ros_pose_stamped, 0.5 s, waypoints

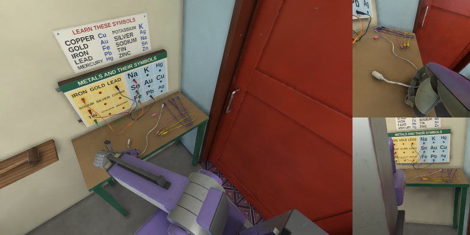R 534 -14 -2, 38 -16 -91, -47 -88 -4, 0, tips 18 39 104, 20 53 102, 7 33 72, -8 29 65, -17 31 57. Base. Camera 13 117 855, 48 -46 -74, -69 -72 0
pose: {position: {x: 0.5339, y: -0.0142, z: -0.0018}, orientation: {x: 0.948, y: -0.240, z: 0.207, w: 0.033}}
gripper: {position: 0.0000}
thumb: {thumb_x: 0.0177, thumb_y: 0.0389, thumb_z: 0.1035}
index: {index_x: 0.0203, index_y: 0.0525, index_z: 0.1022}
middle: {middle_x: 0.0068, middle_y: 0.0327, middle_z: 0.0715}
ring: {ring_x: -0.0079, ring_y: 0.0285, ring_z: 0.0652}
little: {little_x: -0.0169, little_y: 0.0311, little_z: 0.0571}
base: {forward: 0.0000, left: 0.0000, turn_left: 0.000}

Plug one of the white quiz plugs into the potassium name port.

pose: {position: {x: 0.5339, y: -0.0143, z: -0.0016}, orientation: {x: 0.948, y: -0.240, z: 0.206, w: 0.032}}
gripper: {position: 0.0058}
thumb: {thumb_x: 0.0176, thumb_y: 0.0293, thumb_z: 0.1046}
index: {index_x: 0.0179, index_y: 0.0664, index_z: 0.1051}
middle: {middle_x: 0.0068, middle_y: 0.0353, middle_z: 0.0844}
ring: {ring_x: -0.0086, ring_y: 0.0304, ring_z: 0.0760}
little: {little_x: -0.0170, little_y: 0.0311, little_z: 0.0666}
base: {forward: 0.0001, left: 0.0000, turn_left: 0.000}
